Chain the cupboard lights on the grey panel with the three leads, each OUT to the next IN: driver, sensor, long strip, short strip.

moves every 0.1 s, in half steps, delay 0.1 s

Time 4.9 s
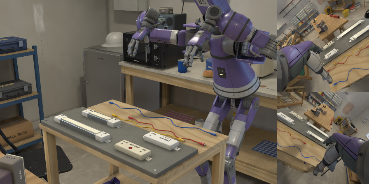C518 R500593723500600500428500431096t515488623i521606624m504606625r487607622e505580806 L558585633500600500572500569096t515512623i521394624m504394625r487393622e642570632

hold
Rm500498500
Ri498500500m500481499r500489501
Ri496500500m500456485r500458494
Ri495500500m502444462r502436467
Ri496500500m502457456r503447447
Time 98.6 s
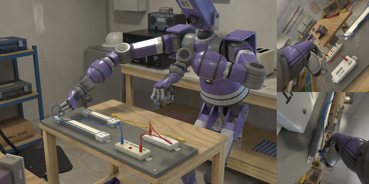C518 R396655657416550477525498403000t516538606i518559609m507545563r490543556e476597739 L522623594501597476583513554012t518472607i517434608m506457574r490460566e614593600

hold
R498524513
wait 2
R498516510
R498510507
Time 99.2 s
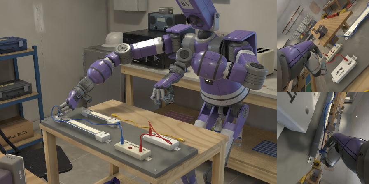C518 R396655657416550477525497403000t516539606i518559609m507545563r490543556e476597739 L522622594501597476583513554012t518472607i517434608m506457574r490460566e613593600

R500502506
R500496506
R500496506
hold
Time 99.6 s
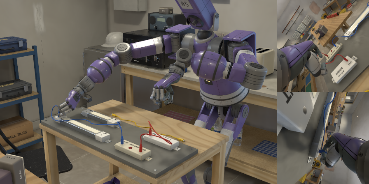C518 R396655657417551478525499403000t517538606i518558609m507545563r490543556e476596739 L521623594501597476583513554012t518472607i517434608m506457574r490460566e613593600

hold
Rt503518487i505478485 L509500494504500501500
Rt501507496i502491496 L519500485508498506500
R503500506t500499500i500501500 L533500468515494510500
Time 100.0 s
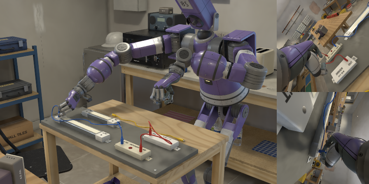C518 R396655657416551478525499403000t517538606i518558609m507545563r490543556e476596739 L522622593500597478583512555012t518472607i517434608m506457574r490460566e616594600

L543500456524494513500
R503502506t500498500i500502500 L552502447528492515500
R504500504t500499500i500499499 L553502446529492516500
R508496503t500496500i500502499 L550502449528492517500
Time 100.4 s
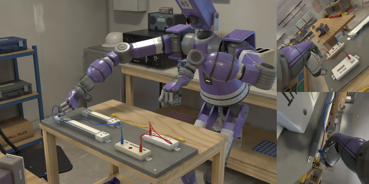C518 R397654658416550478524499403001t517537606i518561610m507545563r490543556e475597741 L531623585492599494579510561012t518472607i517434608m506457574r490460566e630594601

R513486504i500502498m500499502r500499502 L549500450527494516500
R521472505499500499500t500492502i499507498m500499506r500499505 L537500464520496512500
R532456505499502496500t500497500i500501499r500497506 L524500476513496507500
R545440501497506489500t500493501i499505499m500500506r500498506 L512502489507498504500
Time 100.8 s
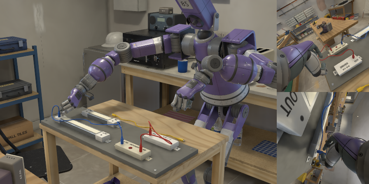C518 R400650659417551479524499403008t517531607i518565608m507544567r490542559e475596748 L539623576482598510576507565012t518472607i517434608m506457574r490460566e639594603

R557428498495510480500t499490500i499508500m499500506r500499505
R567422491492514474500t498485501i498514500r500500504
R575426486492516469500t498483508i498515508
R585444479492516466500t498488508i499511508m500500501
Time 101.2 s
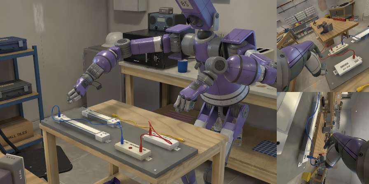C518 R413636658423562483516492402025t516519608i516575608m506543573r490540565e475591756 L540623575481597512575507566012t518472607i517434608m506457574r490460566e640594603

R592464472492516466500
R598484466492518469500i500502502
R601494464492518469500
R605498462492516466500
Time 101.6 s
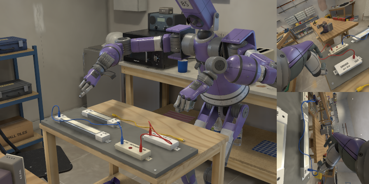C518 R436630651440579487498483401039t514510615i515584616m506543574r490540566e475591755 L540623575481597512575507566012t518472607i517434608m506457574r490460566e640594603

R603498462491516467500e498500466
R603500462491516467500e499502462 Le501494499
R603498462492516469500
R604498464492516466500 L501500499
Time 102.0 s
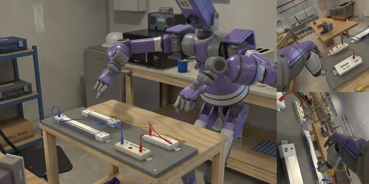C518 R455630644456589488485479403039t515510615i515584616m506543574r490540566e474592747 L540623575481597512575507566012t518472607i517434608m506457574r490460566e640593603

R607500464492518466500
R604500464492518466500
R604498464492518466500e508510445
R602500465492516469500e511508442
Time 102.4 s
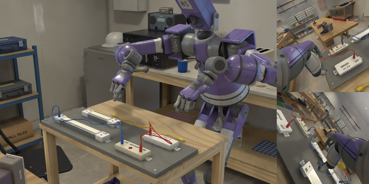C518 R477630637476596487468479408039t515510615i515584616m506543574r490540566e476595737 L540623575481597512575507566012t518472607i517434608m506457574r490460566e640593603

R605500462491516467500
R602502465491516467500
R602500465492516466500
R601506466494518467500
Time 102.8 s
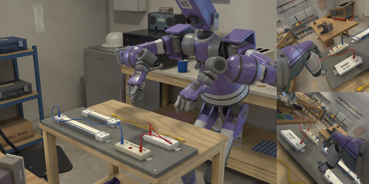C518 R500630629498598482453483414039t515510615i515584616m506543574r490540566e479599724 L540623575481597512575507566012t518472607i517434608m506457574r490460566e640593603

R595516466492518469500e528530445
R587540472491518467500e530544460
R574562476491516467500e532560475
R563578481492516469500e533570488
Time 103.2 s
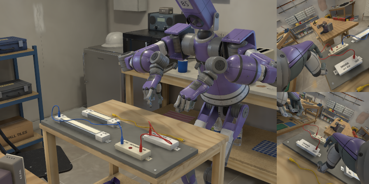C518 R520635622517595475439491421039t515510615i515584616m506543574r490540566e485608715 L540623575481597512575507566012t518472607i517434608m506457574r490460566e640593603

R555582483492514472500e531570495
R541564488493510479500e525554500
R524542493496508484500
R513520496
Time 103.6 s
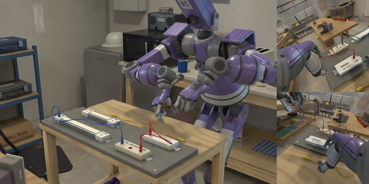C518 R530649619532589469431499428039t515510615i515584616m506543574r490540566e491620715 L540623575481597512575507566012t518472607i517434608m506457574r490460566e640593603

hold
hold
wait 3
R499500501
hold
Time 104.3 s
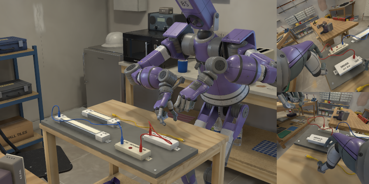C518 R531651618533589468430500429039t515510615i515584616m506543574r490540566e491621715 L540623575481597512575507566012t518472607i517434608m506457574r490460566e640593603

hold
hold
R510508496
R523520489
R539534482499498499500
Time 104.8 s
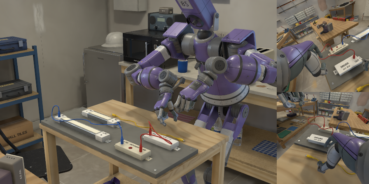C518 R533653617533589468430500428039t515510615i515584616m506543574r490540566e493622713 L540623575481597512575507566012t518472607i517434608m506457574r490460566e640593603

R547540480
R548542478
R543540481e530518476
R529538486500498500500
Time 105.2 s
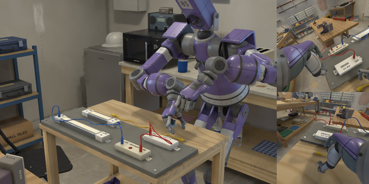C518 R543661613534588468431500428039t515510615i515584616m506543574r490540566e500627709 L540623575481597512575507566012t518472607i517434608m506457574r490460566e640593603

R516534490
R509526492
R506518494
hold
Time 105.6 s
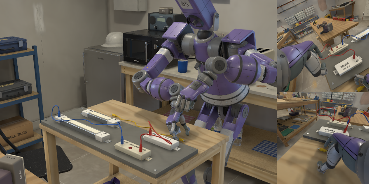C518 R545667611535588468432500427039t515510615i515584616m506543574r490540566e502629707 L540623575481597512575507566012t518472607i517434608m506457574r490460566e640593603

hold
Rt500502496i500497496
Rt500503500i500496500
R500502500t501511498i501489498m500500498r500501498
Rt501518497i502483496m500500497r500500497
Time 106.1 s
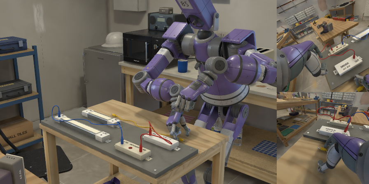C518 R545667611535588468431500427033t515514614i515580615m506543574r490540565e502629707 L540623575481597512575507566012t518472607i517434608m506457574r490460566e640593603

Rt500499496i500501496m500500501r500500501
R501502501t500497498i499505500m500500502r500500502
R501506501t500498499i500502499m500500501r500500501
R501508501t501503499i501496498
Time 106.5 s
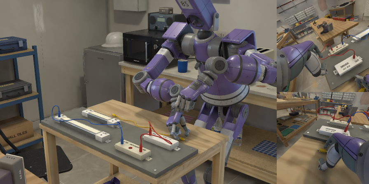C518 R545668611535588468431500427028t515518611i515577613m506543574r490540566e503630708 L540623575481597512575507566012t518472607i517434608m506457574r490460566e640593603

R500508500t500498496i500502496m500500501r500500501
R499506499t501498496i500503497m500500501r500500501
R496504496t500501497i500498498
R494502494t501502499i501496499
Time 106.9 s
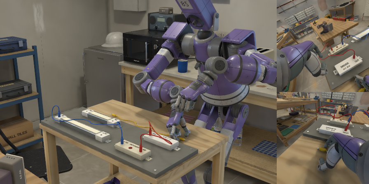C518 R545669611534588468431500427025t516519607i516574608m506543574r490540566e503630708 L540623575481597512575507566012t518472607i517434608m506457574r490460566e640593603

R494500494t501505499i501495499
R494500494t501504500i501495500
R494500494i500495500
Ri500495500
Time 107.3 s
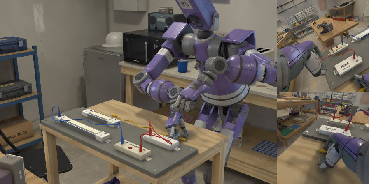C518 R544670610535588468431500427018t517523607i517569608m506543574r490540566e503630707 L540623575481597512575507566012t518472607i517434608m506457574r490460566e640593603

Rt500503500
hold
Rt500503500
Rt500500499i500497499
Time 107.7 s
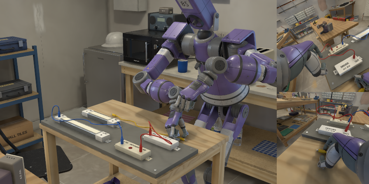C518 R544670610535588468431500427013t517527607i517566608m506543574r490540566e503630707 L540623575481597512575507566012t518472607i517434608m506457574r490460566e640593603

Rt500505498i501493497m500500498r500500498
R500500500500498500500t500499500i500499500m500501500r499500500
R500502497500492500500t501504499i501497499m500500499r500500499
R499504496500488500500t500499501i499504502m500500501r500500501
R497504497m500500501
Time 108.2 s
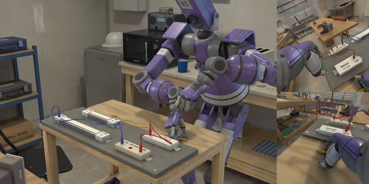C518 R544670609536588469434500425010t517529606i518563607m506544573r490540565e502629708 L540623575481597512575507566012t518472607i517434608m506457574r490460566e640593603

R497504500t500501501i500499501
Rt500504500i500495500
R500504500500500500500
Rt500505500i501495500
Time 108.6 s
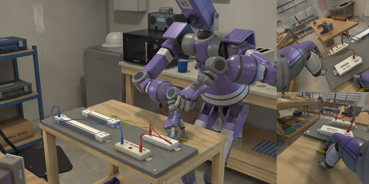C518 R544670609536588470436500423007t518530606i518562608m506544574r490540566e502629708 L540623575481597512575507566012t518472607i517434608m506457574r490460566e640593603

Ri501495500
hold
Rt499502500i500495500
R500506500t500499499i500499499
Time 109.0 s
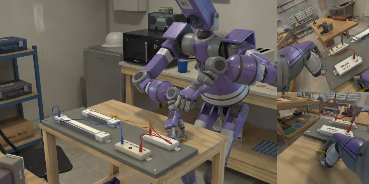C518 R544670609536588470436500423002t518534606i519558608m506544574r490540566e502629708 L540623575481597512575507566012t518472607i517434608m506457574r490460566e640593603

Rt500501498i500497498m500500498r500500498
R500504503t501504497i501496497m500500497r500500497
hold
Rt500505499i501495499m500500497r500500497
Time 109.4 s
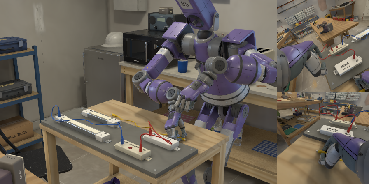C518 R544670609536588470436500423001t518534605i519557607m506544572r490540564e502629708 L540623575481597512575507566012t518472607i517434608m506457574r490460566e640593603

R500502500t499502500i500496499m500500497r500500497
Rt499503500m500500497
Rt500504499i501495498m500500497r500500497
Rt500506497i501494497m500500497
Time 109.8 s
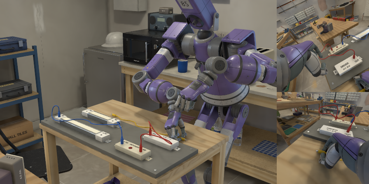C518 R544670609536588470436500423001t518535606i519556607m506544569r490540561e502629708 L540623575481597512575507566012t518472607i517434608m506457574r490460566e640593603

R500496500t501509495i502491495m500500497r500501497
R500488500m500500497
R496470501501498504500t501509496i502491496m500500497r500501498
R487452504504498510500t500505498i500494497m500501498r500501498
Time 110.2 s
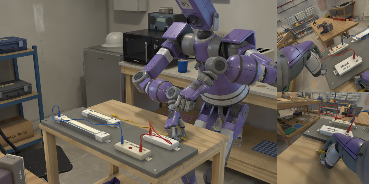C518 R543669610536588470436500423000t518535605i519556607m506544565r490541558e501628707 L540623575481597512575507566012t518472607i517434608m506457574r490460566e640593603

R474434508508496517500t500504499i500495498m500501498
R466426514512494524500r500501499e471436478
R457422516516492531500t501505498r500501499
R452432519518492533500t501506497i501494497r500501500
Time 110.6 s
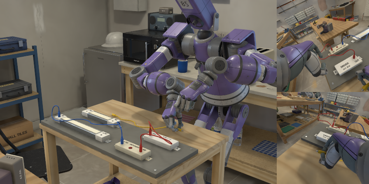C518 R537655612524594477439496421001t518534606i519556608m506545563r490542556e496616704 L540623575481597512575507566012t518472607i517434608m506457574r490460566e640593603

R444440520519492534500t501508496i501493496
R439446523519492534500t501506497i501494497
R437452524519492534500t501505498i501495498
R437456524519492534500e480440502
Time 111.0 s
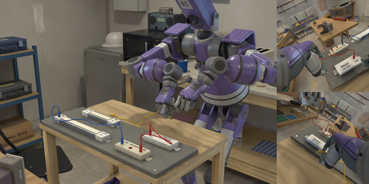C518 R525643617501600491445493417001t518535606i519556608m506545562r490543556e491604703 L540623575481597512575507566012t518472607i517434608m506457574r490460566e640593603

R437456524519492534500e482440504
R436456526518492536500e484444507
R436462526518492536500e486450508
R436466526518492536500
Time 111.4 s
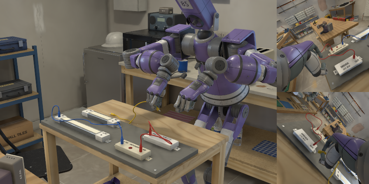C518 R511634623477597503452491413001t518534606i519556608m506545562r490543556e488593704 L540623575481597512575507566012t518472607i517434608m506457574r490460566e640593603

R434482527519494534500
R432494527518492533500
R430506528518492533500
R427512528518492536500
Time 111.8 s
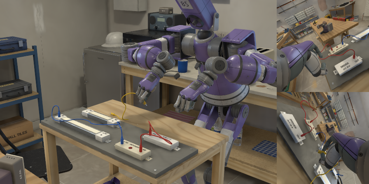C518 R494631630451586514460492409001t518534606i519556608m506545562r490543556e485588708 L540623575481597512575507566012t518472607i517434608m506457574r490460566e640593603

R427516528518492536500e488486520
R430516528519492534500
R429516530519492534500
R429516530518492536500
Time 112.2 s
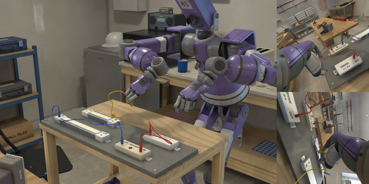C518 R480633635433571521466495406001t518534606i519556608m506545562r490543556e482586713 L540623575481597512575507566012t518472607i517434608m506457574r490460566e640593603

R430516528515494533500
R437514527515494530500e491496520
R452512522512494521500e494494514
R470506512508496514500
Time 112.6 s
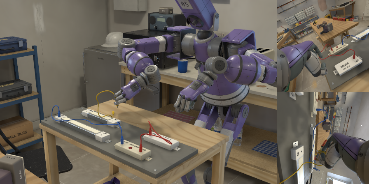C518 R466635642418551524471499404001t518534606i519556608m506545562r490543556e480585717 L540623575481597512575507566012t518472607i517434608m506457574r490460566e640593603

R486504505
R496502501500500503500
hold
R500500500
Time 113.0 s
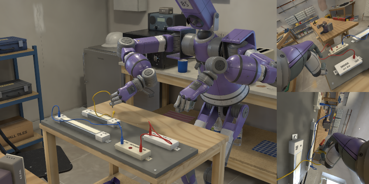C518 R463636643415547524472500404001t518534606i519556608m506545562r490543556e480585718 L540623575481597512575507566012t518472607i517434608m506457574r490460566e640593603

hold
hold
R500518500501500504500
R499540501503500509500
